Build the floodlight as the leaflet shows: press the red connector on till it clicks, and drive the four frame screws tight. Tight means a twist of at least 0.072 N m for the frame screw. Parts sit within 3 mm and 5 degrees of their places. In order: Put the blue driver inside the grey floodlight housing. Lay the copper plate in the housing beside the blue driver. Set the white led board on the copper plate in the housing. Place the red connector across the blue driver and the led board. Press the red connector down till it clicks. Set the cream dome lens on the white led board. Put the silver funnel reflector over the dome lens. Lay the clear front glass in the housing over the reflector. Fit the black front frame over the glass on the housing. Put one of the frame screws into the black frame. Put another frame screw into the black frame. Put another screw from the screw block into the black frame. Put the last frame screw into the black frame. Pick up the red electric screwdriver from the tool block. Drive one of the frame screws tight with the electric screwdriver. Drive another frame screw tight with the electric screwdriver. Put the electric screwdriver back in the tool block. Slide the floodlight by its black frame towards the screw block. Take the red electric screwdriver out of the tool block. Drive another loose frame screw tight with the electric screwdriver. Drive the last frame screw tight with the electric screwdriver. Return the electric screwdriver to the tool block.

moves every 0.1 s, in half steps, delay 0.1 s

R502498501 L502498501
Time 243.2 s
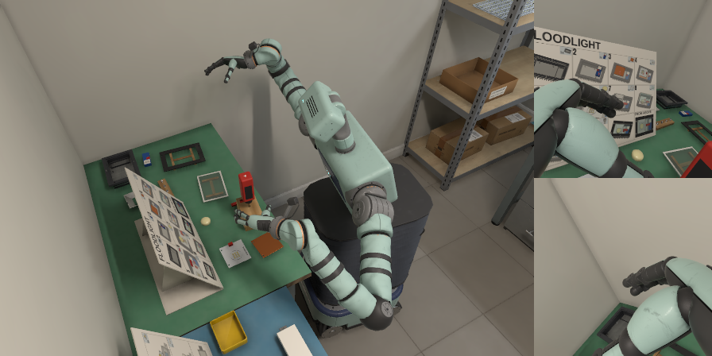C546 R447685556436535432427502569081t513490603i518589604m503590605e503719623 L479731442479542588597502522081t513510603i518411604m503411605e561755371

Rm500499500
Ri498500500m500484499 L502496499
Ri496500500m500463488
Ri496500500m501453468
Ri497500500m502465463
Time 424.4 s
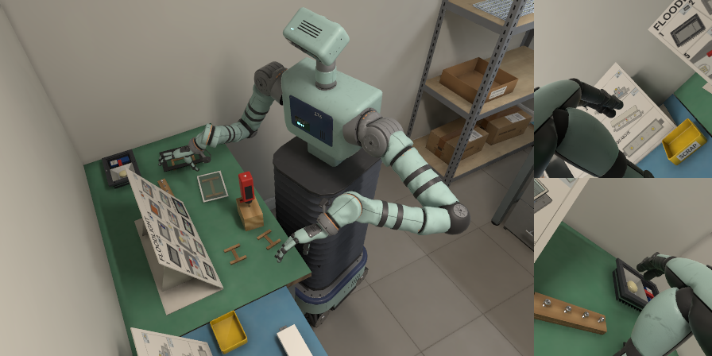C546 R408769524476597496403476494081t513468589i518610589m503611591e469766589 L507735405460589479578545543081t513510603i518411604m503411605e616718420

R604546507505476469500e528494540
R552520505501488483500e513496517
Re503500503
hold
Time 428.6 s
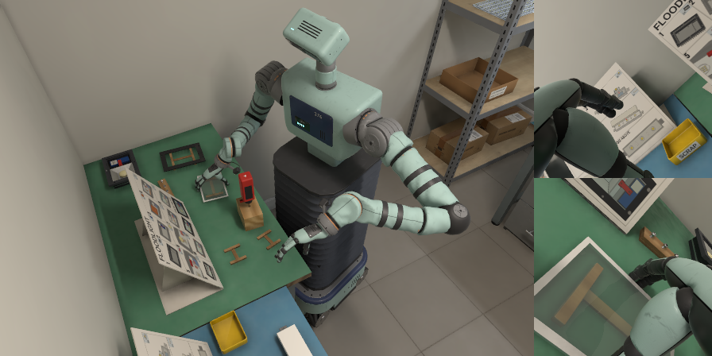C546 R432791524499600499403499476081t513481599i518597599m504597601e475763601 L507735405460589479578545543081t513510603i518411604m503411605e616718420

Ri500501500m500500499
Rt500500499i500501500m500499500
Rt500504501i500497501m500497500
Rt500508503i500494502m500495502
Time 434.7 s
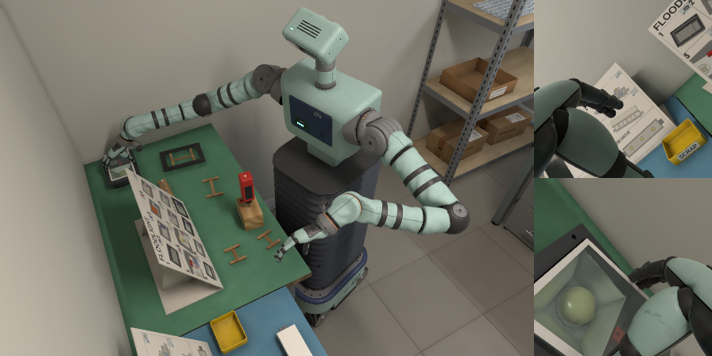C546 R335780548494599509408498462081t513486601i517594601m503594603e427731580 L506735405460589479578545543081t513510603i518411604m503411605e616718421

hold
R502498501t500504501i500497501m500497500
Rt501500500i500500501m500500501
Rt500499499i500501499m500501499
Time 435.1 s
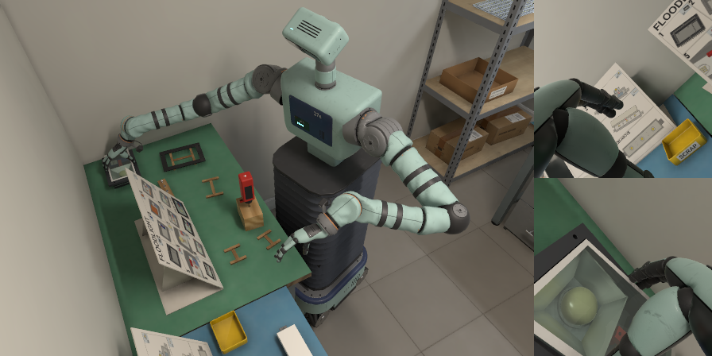C546 R335781548495599509408498462081t513486601i517595601m503595603e427731580 L506735405460589479578545543081t513510603i518411604m503411605e616718421

Rt500498499i500501499m500501499
Rt499498499i500502498m500502498
Rt500497498
Rt500498499i500500499m500502499
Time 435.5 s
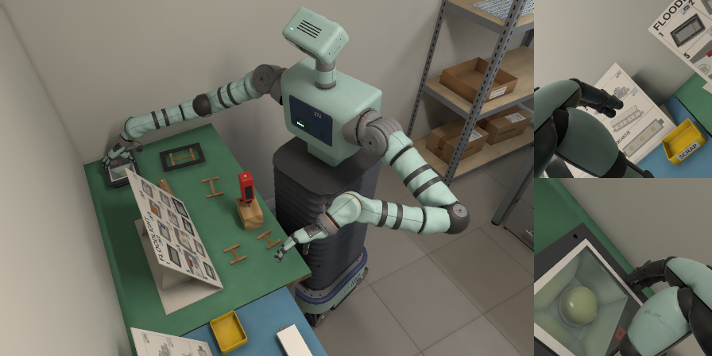C546 R335781548495599509408498462081t513484600i518596600m503596602e427731580 L506735405460589479578545543081t513510603i518411604m503411605e616718421

Ri500499500
R502490499t500499500i500500501m500501499
R502482499i500501500
R502476501
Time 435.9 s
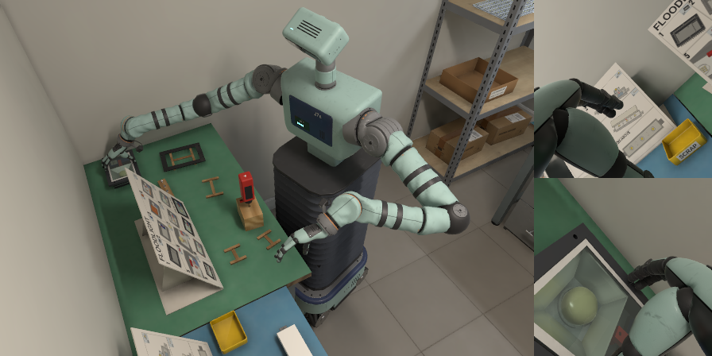C546 R335780548495599509408498462081t513482599i518597599m503598601e427731580 L506735405460589479578545543081t513510603i518411604m503411605e616718421

R502472501
R502476501
R502486501i500501500
hold
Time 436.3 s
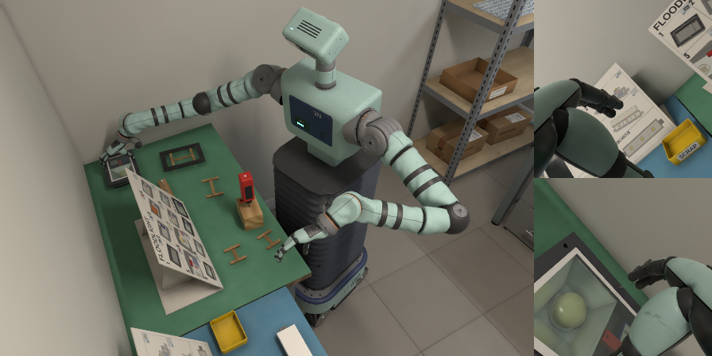C546 R335776548494599509408498462081t513481599i518597599m503599600e427730581 L506735405460589479578545543081t513510603i518411604m503411605e616718421

hold
hold
R515494502496508499500t500506503i500493504m500494503
R528490504493516498500t500511505i500487506m500488505
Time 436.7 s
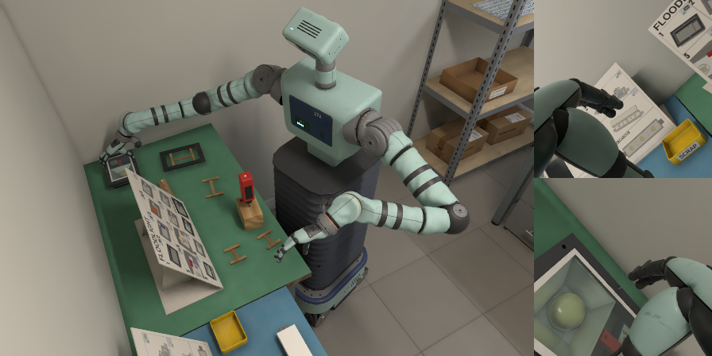C546 R335775548495600508407498463081t513481599i518598599m503599600e427730582 L506735405460589479578545543081t513510603i518411604m503411605e616718421

R537488506489522499500t500511505i500486505m500488504
R544486508487528498500t500509503i500488502m500489502
R548484509487532498500t500510502i500492501m500490501
R550486508485532498500i500490500m500487500
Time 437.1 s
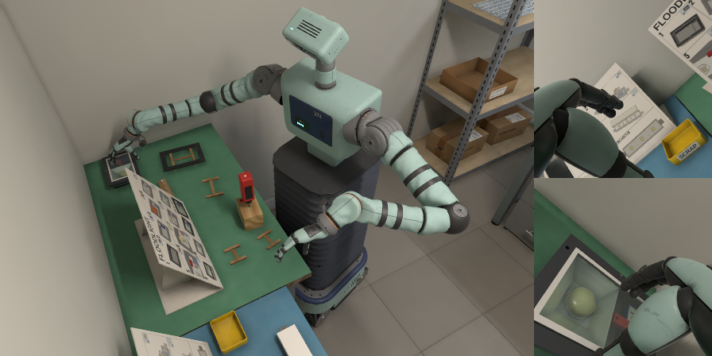C546 R345773549497600499401497484074t513495605i518581605m503582605e433735592 L507735405460589479578545543081t513510603i518411604m503411605e616718421

R552486507487534498500t500504500i500487500m500487500
R553488509488534495500t500506499i500488500m500488500
R553490509491534497500t500510499i500488500m500488500
R554492507493536496500t500511500i500495500m500495500
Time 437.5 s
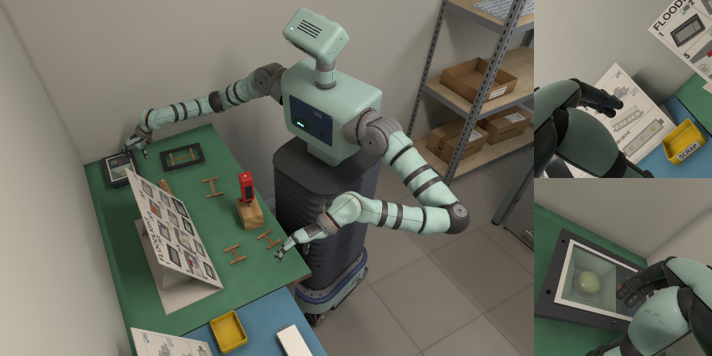C546 R357770551497600491401498511050t513504604i517566605m503567605e440741598 L506735405460589479578545543081t513510603i518411604m503411605e616718420

R554496507496536495500t500512500i500496500m500495500
R553498509499536496500t500503500m500499500
R552500507503536495500t500505500i500494500m500497500
R552502507504534493500i500499500m500499500
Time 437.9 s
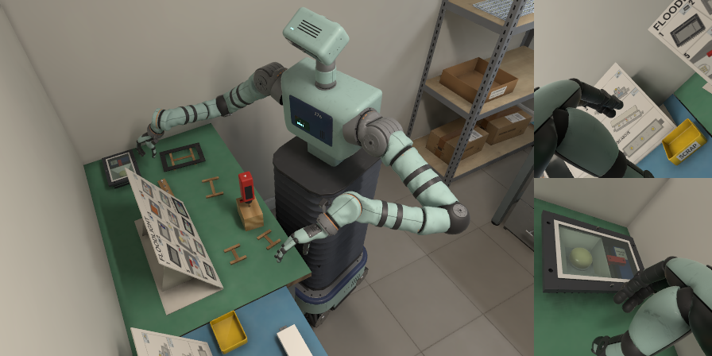C546 R367770553496599489406500535038t513512604i517562605m503563605e444745598 L506735405460589479578545543081t513510603i518411604m503411605e616718420

R550504508507534494500t500501500m500500501
R550508508508536493500t500505500i500499500m500498500
R550510506508536493500t500502500i500501500m500499500
R548510507509534495500t500504500i500498500m500498500
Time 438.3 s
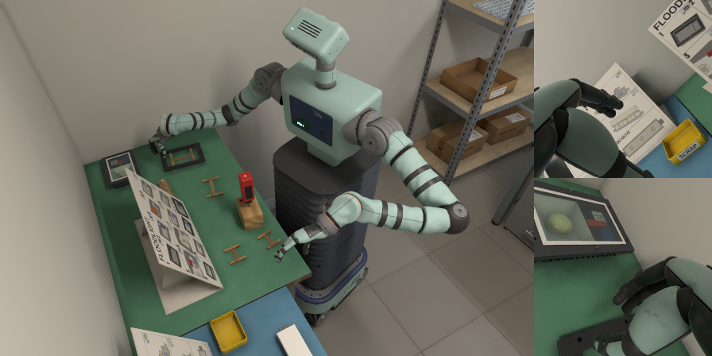C546 R378772554498600494419502559032t513516604i517560605m503561605e449753592 L507735405460589479578545543081t513510603i518411604m503411605e616718420

R550512506507536496500t500501500i500501500m500501500
R550516506504536499500i500501500m500501500
R549520504501536504500t500499500
R547522505500534506500
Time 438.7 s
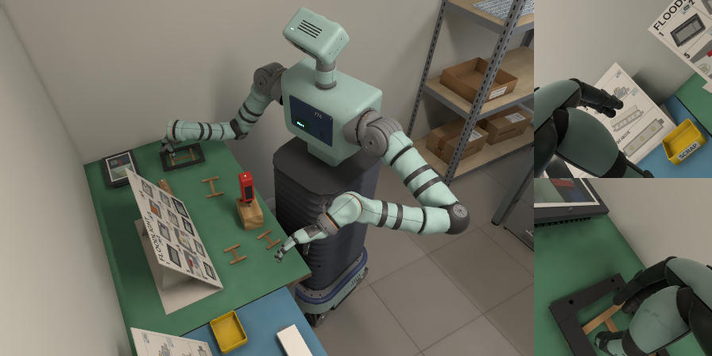C546 R389775556497600497438500578031t513518605i517561605m503562605e458762580 L507735405460589479578545543081t513510603i518411604m503411605e616718420

R543524504498532507500e552526457
R537522504496528507500e549522460
R530518502498520507500e537514477
R521512502500514506500
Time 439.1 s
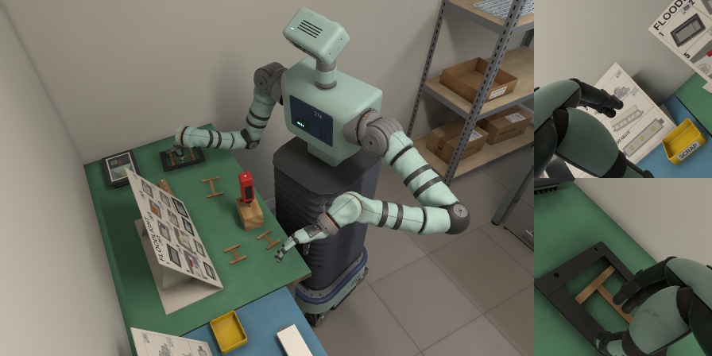C546 R398781557490599496459499591032t513517604i518561605m503562605e471769571 L507735405460589479578545543081t513510603i518411604m503411605e616718420

R511506501499508502500
R502500501
hold
hold
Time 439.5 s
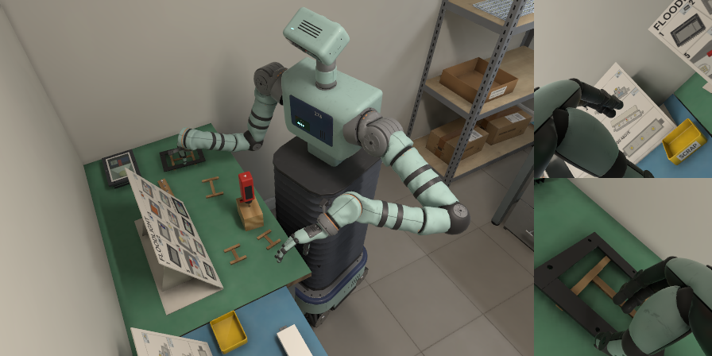C546 R399782557488599496462499592032t513517605i518561605m503562605e473770570 L507735405460589479578545543081t513510603i518411604m503411605e616718420

R501498502
hold
hold
R499500502
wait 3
R501506502503502497500
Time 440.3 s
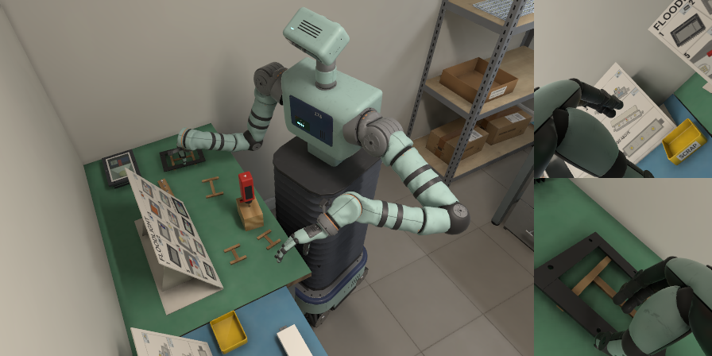C546 R399782557489599496462499592032t513517604i518561605m503562605e472769570 L507735405460589479578545543081t513510603i518411604m503411605e616718420

R499514502506506492500
R498516501507506489500
R498516501507506488500
R498514501506504492500
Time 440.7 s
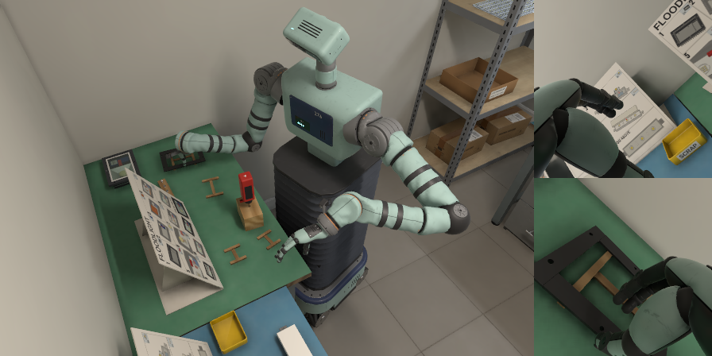C546 R399785557494600500465497594032t513517604i518561605m503562605e471769567 L507735405460589479578545543081t513510603i518411604m503411605e616718420

R501512502503502497500
R501512502501502498500
R501512502
hold
